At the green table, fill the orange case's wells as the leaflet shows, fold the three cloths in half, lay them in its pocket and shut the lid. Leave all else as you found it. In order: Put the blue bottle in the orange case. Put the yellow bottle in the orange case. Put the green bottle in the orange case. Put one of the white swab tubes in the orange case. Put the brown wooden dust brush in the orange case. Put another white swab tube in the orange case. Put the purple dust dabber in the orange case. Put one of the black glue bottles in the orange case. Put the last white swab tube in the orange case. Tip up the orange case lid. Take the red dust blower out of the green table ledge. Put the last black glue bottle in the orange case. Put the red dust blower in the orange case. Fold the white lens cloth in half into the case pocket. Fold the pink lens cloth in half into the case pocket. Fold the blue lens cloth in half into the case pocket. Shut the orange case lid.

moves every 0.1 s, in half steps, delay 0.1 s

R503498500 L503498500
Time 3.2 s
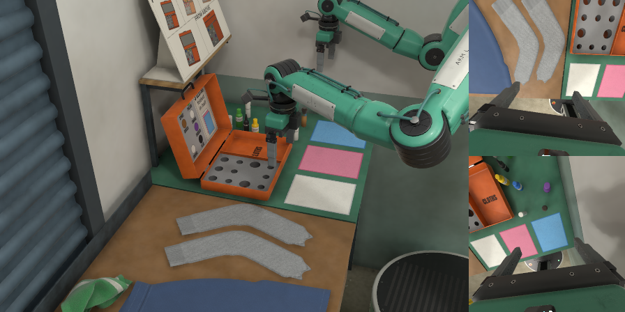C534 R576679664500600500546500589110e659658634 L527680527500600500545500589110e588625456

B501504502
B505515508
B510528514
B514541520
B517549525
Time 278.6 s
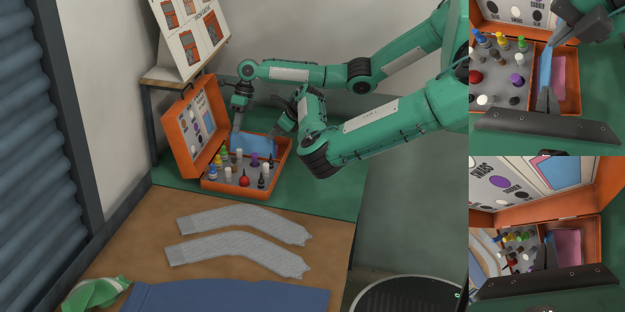C534 R497723626478592468530537588002e602676632 L525722615446580527540495592001e552668507

R509508516 L508508519
R510510518 L510508518502500499500
R510510518 L510510518502502499500
R510510518 L508510519503502500500
R510512518 L507512518
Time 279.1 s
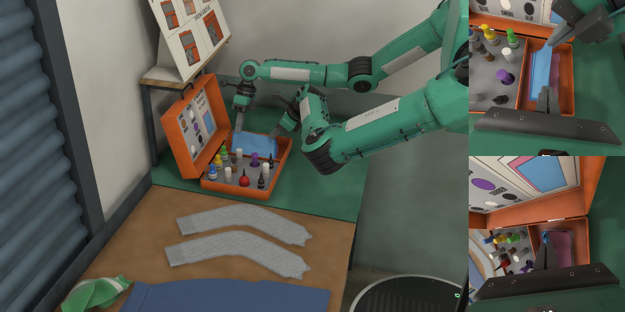C534 R499726631478592468529538588002e603676634 L527725621447580528539494592001e555669513

R509514516 L509512516
R507514515502498499500 L507514515
R507514515 L507514515
R507516512 L509516514
R507516512501498502500 L507516512
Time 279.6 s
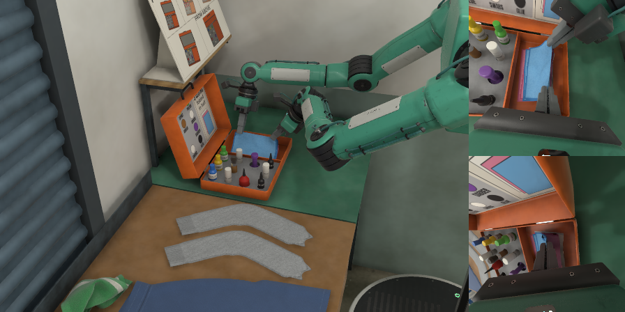C534 R500731637479592468529537588002e604675635 L528730626447580529540493591001e559670518

R506516510 L506516513500498500500e514496522
R506516510 L505516512e514494522
R506516508 L505514509
R504512505 L504514505
R504508502500498500500 L503510503
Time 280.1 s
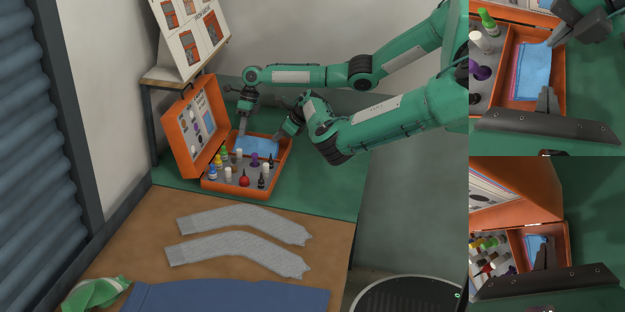C534 R501736640478592468528537589002e604675636 L530735630447580528539493592001e563670524

R503506500 L503506503
hold
hold
L502498496502498499500
hold
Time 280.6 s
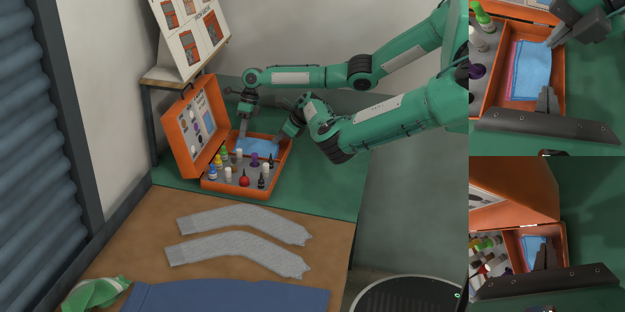C534 R502738641479592468527537589002e604675636 L530737631447580528539493592001e565671525

hold
R502498499500500500512 L500498497501500502512
L500500497
L500500497500500500500
L503498497
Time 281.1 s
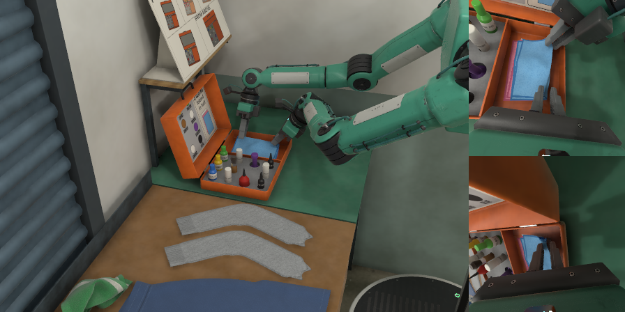C534 R502738641479592468527537589014e604675636 L530737631446579529538493592013e565671525

R503496500 L503494500
R504494502 L503492500
R504488502 L503490503
R503486500 L503488503
R503484500 L503484500
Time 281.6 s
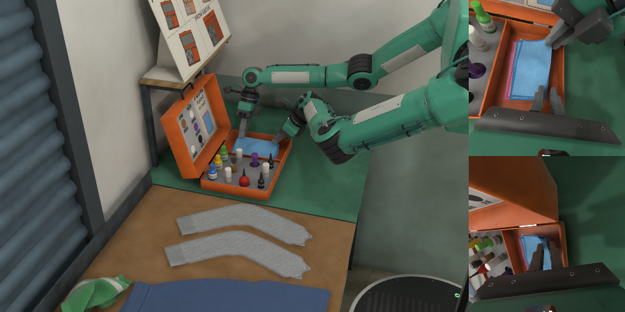C534 R502737642479592468527537589014e604675636 L530736632447580529538493592013e565671525

R503480500 L502482499
R502476496 L500476494
R501472492 L499472490
R497468487 L497468487
R496466483 L496466483e478488487
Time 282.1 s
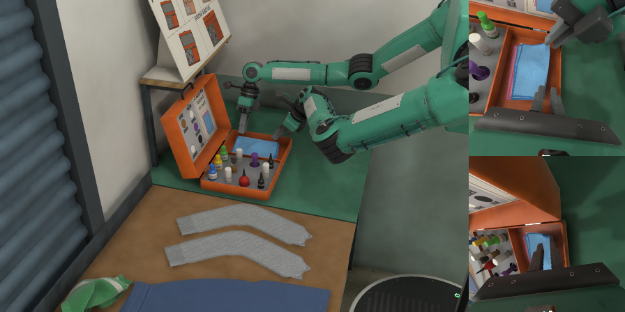C534 R502732641479592468527537589014e605675637 L530731631447580529538493592013e563670524

R495468478 L495470478
R495474478 L495476478
R497484484 L497484487
hold
L502498499
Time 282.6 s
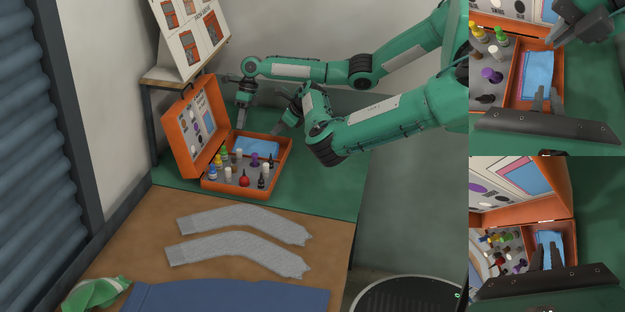C534 R500725637479592468527537589014e604675637 L529724627447580529538492592013e558668519

hold
R502498499
hold
R502504496501500502486 L502504496500498500486
R503514495503498500500 L502516496
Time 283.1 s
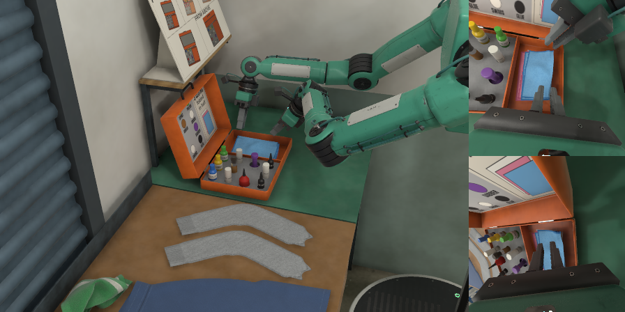C534 R500726637479592468527537589014e604675637 L529725627447580529538493592012e558668519

R503524495504498499500 L502524496498498501500
R502528493504500499500 L502524496
R502528493504500499500 L502524499
R503528495504500499500 L502524499
R505526496504500499500 L503522503
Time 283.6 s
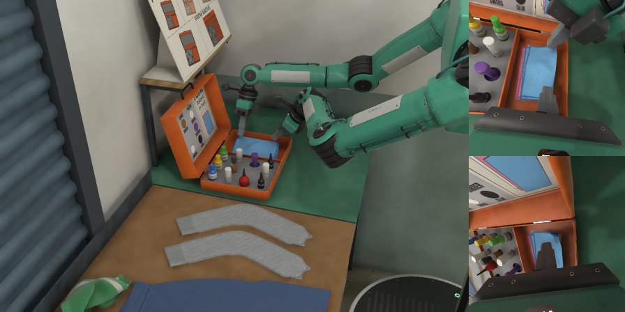C534 R501733636480594471527534590000e604676635 L529732627446580527537494593000e561670520

R507524502 L504522507
R507520505 L505524509502500499500
R507520505 L505524506504502499500
R504516505 L504520505
R503510503 L504514502
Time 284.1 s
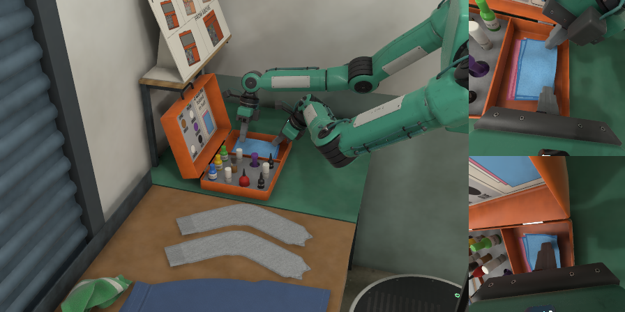C534 R502740637480594472527532591000e604676634 L530739629446579529538492592000e565672523

R503506500 L503510500
R503504497 L502506499
R503498497 L502498499e497494505
R502490499 L500490497
R502478499 L499480496
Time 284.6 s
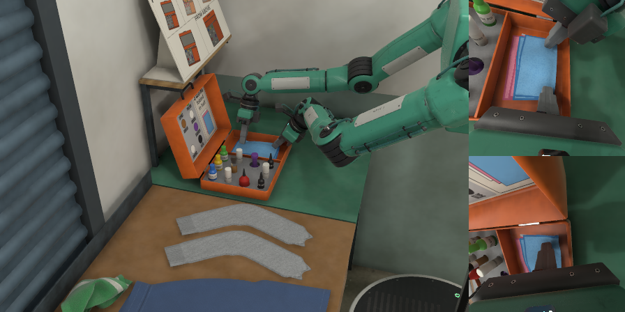C534 R502742638480594472527532591000e604676634 L530741630446579529538492592000e566672524

R500466497498500501500 L500468494
R502458496496500501500 L502456490
R503448497494500502500 L501448483497498500500
R502446499e501490517 L500448479
R500450497496498501500 L500450479
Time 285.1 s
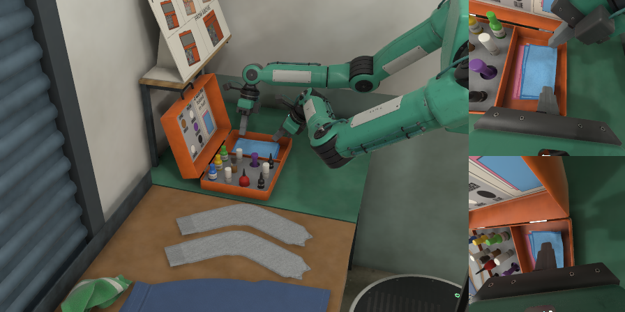C534 R502731638479593470527535590000e605676636 L530731628446580528537493593000e562671521

R500464497 L499464483e480488488
R502482496498500501500 L501484492
hold
hold
hold
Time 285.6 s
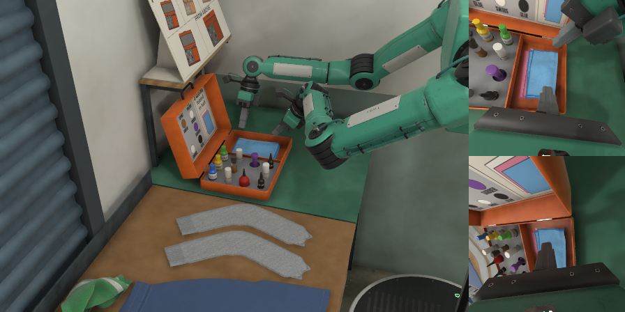C534 R502726638478592468526537589000e606675638 L530725625446580528537493593000e558669518

L495486488495502504500
L492472478491506511510
L486460468486512514507
R502496499 L485452460482514515500
R506492508500502500500 L480448457480514517503
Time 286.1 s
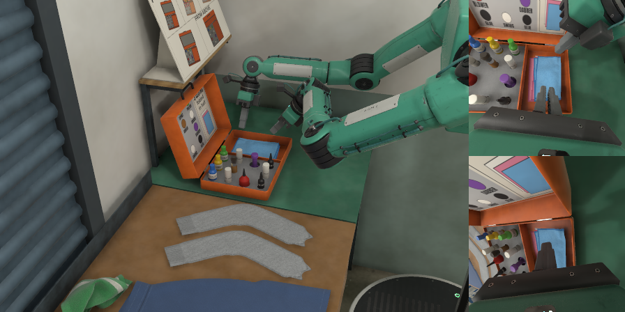C534 R502726638478592468526537589000e606675638 L527718620442578524543504590004e554667515

R514486520502504499510 L481450461481516518506e463464481
R521480532504508499508 L477454470480516520500
R528474539506510500500 L476460478480514520500
R532478535504514502504 L476464484481514518500
R534482529503518500507 L474464488480516517500
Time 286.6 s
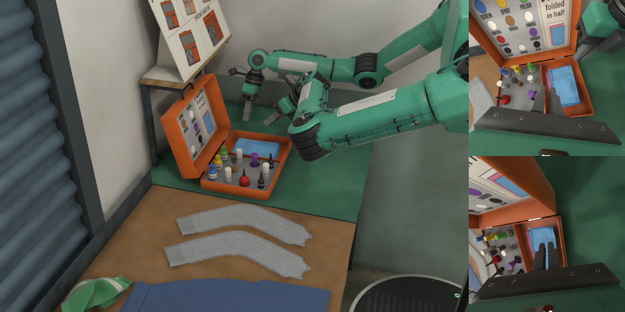C534 R506721646477593472532535588006e610676642 L521706612432571519553529580010e545658510

R535490517504522499500 L473464486480514517500
R537494513504526499504 L473466486481514518503
R539496509503528500500 L474468488481516518500
R539494509503528500500 L474466488480516520500
R541496505504526499500 L475464489480514520500e483460501
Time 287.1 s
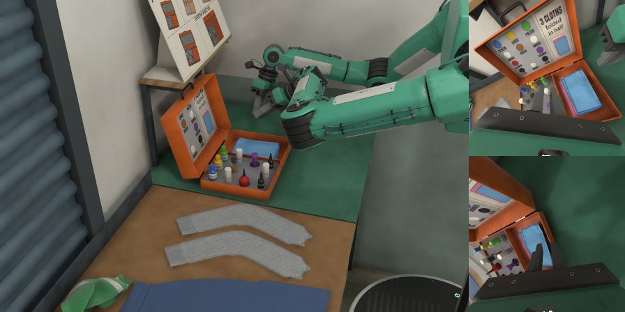C534 R516720651471594481552532579017e622682645 L513697609424562517557552564013e540649509

R540498501504526499504 L474464488481514518500
R541500496503528497500 L474466488481514518500
R543498492503528497503 L473466489481516518503
R543498490503526497500 L471468493480516517500
R545500488503526497500 L469470500480514517500
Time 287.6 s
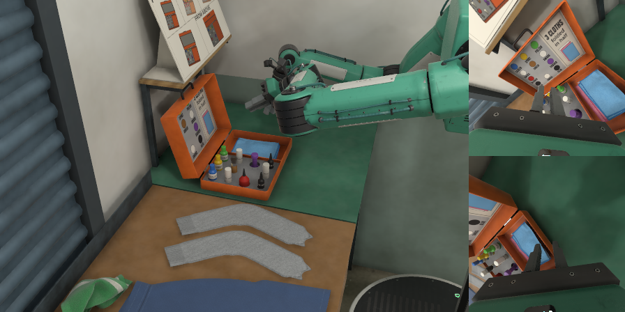C534 R528719651469595492571529564024e634689644 L506688607416551518554572544016e536639508

R543500490504526499500 L467474507481514518500
R543500490504528499504 L465476508481516518500
R543500490503528497500 L464476510481516518500e495468509
R545500488503526497500 L461476509481516518500e496468511
R545500488503526497500 L464476510481516518500e498472510
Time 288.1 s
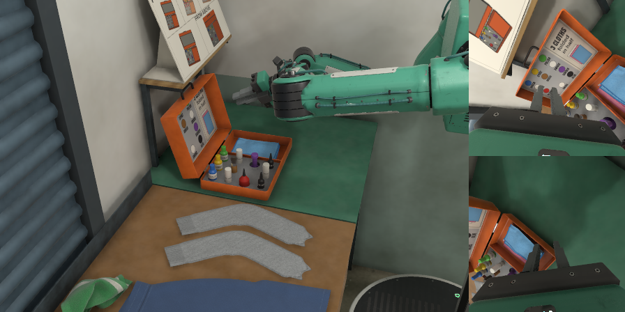C534 R540720649470595503586526544028e645694641 L496681610411541522545587521016e534631509

R548500489503528497506 L464476510481514518500
R552500487504528499500 L465478511481514518500
R557500486503526500503 L461478512481516518500
R555500485503526500500 L456482513483514514500
R557500484502528499503 L452486517488510510500
